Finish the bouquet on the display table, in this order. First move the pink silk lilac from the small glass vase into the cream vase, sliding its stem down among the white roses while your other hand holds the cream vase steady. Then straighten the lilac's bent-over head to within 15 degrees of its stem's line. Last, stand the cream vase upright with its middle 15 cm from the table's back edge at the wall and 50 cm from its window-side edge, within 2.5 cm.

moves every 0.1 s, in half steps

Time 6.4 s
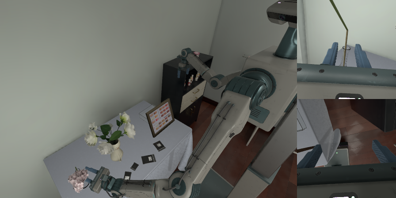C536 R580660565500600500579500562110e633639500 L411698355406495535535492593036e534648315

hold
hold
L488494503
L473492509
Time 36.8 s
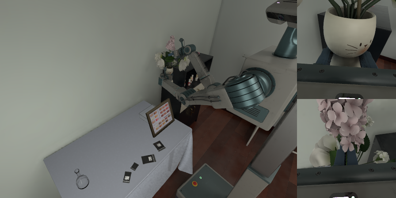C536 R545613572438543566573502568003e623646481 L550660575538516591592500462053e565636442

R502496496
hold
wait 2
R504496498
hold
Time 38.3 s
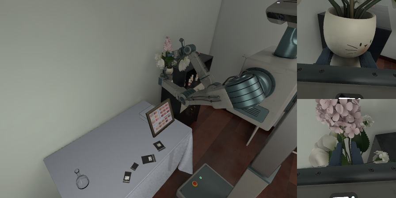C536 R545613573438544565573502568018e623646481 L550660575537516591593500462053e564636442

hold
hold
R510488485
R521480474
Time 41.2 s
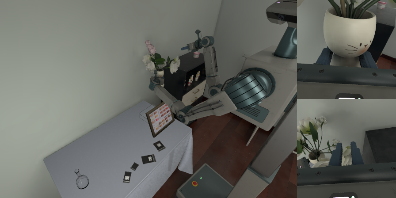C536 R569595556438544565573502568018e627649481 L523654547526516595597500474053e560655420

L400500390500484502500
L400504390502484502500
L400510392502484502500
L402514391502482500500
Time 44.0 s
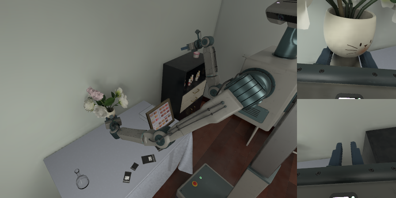C536 R568595556438544565573502568018e627649482 L426696467461516591592500539053e521651376

hold
L506492497
R506498499
R506506499e498508500 L506502497e497506506
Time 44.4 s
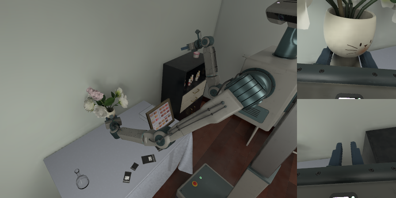C536 R568595556438544565573502568018e627649482 L426696467461516591592500540053e521652376

R506524499e498526500 L504518500e497522506
R506542499e500544500 L504538500e495538509
R506558499e502558498 L504552500e495548513
R504564500e502562496 L504558500e495550513
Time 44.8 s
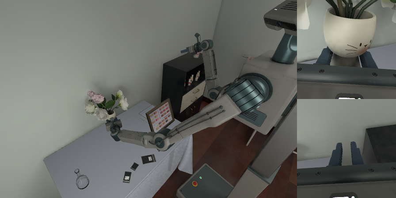C536 R568602556438544565573502568018e627654481 L426703466461516591592500540053e521657377

R504560500e502560498 L504556500e495552511
R506546497e494552505 L506542499e498558500
R506526497 L506522497e500542498
hold
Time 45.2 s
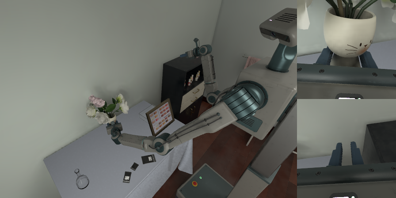C536 R568609556438544565573502568018e627663481 L426711467461516591592500540053e521665376

hold
hold
hold
R506500499
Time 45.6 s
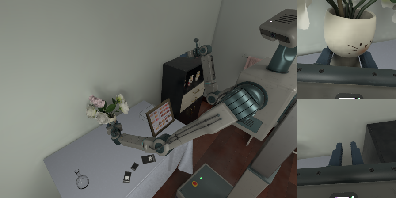C536 R568609556438544565573502568018e627664482 L426711466461516591592500540053e521667376

hold
R506498499
L504496500
L504498502
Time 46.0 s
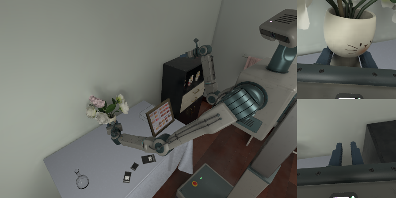C536 R568610556438544565573502568018e627664482 L426711466461516591592500540053e521666376

L504504502
L506506503
L506508503
L506508503
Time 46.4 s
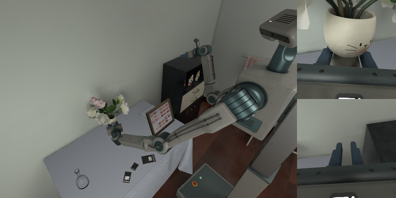C536 R568610556438544565573502568018e627664482 L426714467461516591592500539053e520666378

L504506502498500500500
L504504502
L504502500
hold
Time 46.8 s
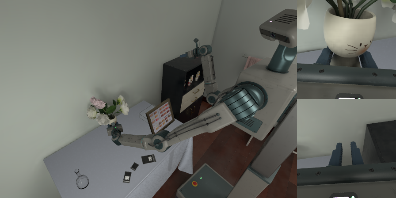C536 R568609556438544565573502568018e627664482 L426715468461517591592500539053e520664380

hold
hold
hold
L504498500500500500531
hold
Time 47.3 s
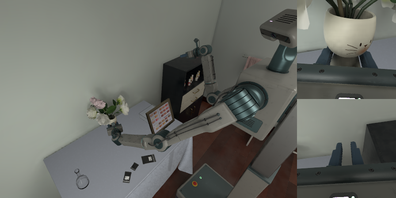C536 R569609556438543565573502568018e627664481 L426715468461517591592500539053e519664381

hold
hold
hold
hold
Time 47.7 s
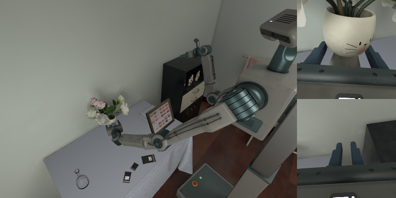C536 R569609556438544565573502568018e627664481 L426716468461517591592500539084e519664381

hold
hold
L507494491500502502500
L514490476500504502500
L526486455500510500500
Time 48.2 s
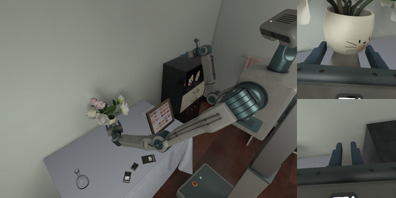C536 R569610556438544565573502568018e627664481 L427715466462516591592501538084e520664380

L537480430500514500500
L547474413500520500500
L554466402500524500500
L553464408500526500500
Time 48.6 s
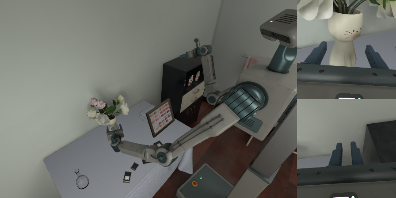C536 R569609555438543565573502568018e627664482 L433712453471517594596500529084e523669363

L544468423500524500500
L533476448502518500500
L519484472
hold
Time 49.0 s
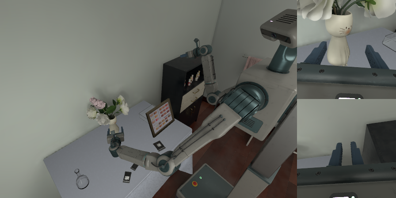C536 R569609555438543565573502568018e627664482 L438709445480517597598500520084e524669351

L504492496500502502500
hold
hold
hold
hold
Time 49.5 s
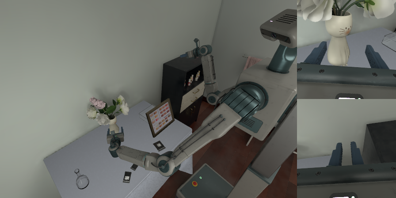C536 R569609555438543565573502568018e627664482 L437708444481516597598501519084e524669351

hold
L504498504
L505500506
hold
hold
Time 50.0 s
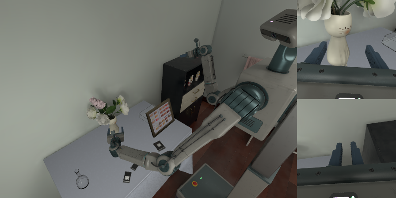C536 R569609556438543565573502568018e627664482 L438709445481516597598501519084e524669351

hold
hold
hold
hold
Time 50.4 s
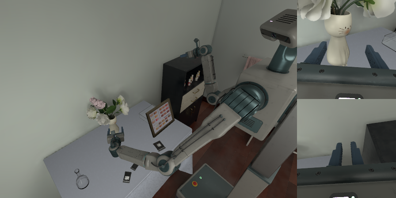C536 R569609555438543565573502568018e627664482 L438709445481516597598501519084e524669351

hold
hold
hold
hold
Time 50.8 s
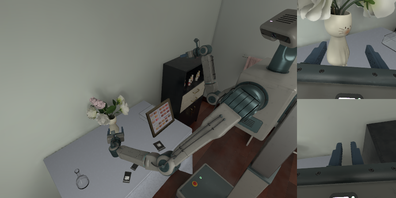C536 R569609556438543565573502568018e627664482 L438709445481516597598501519084e524669351

done
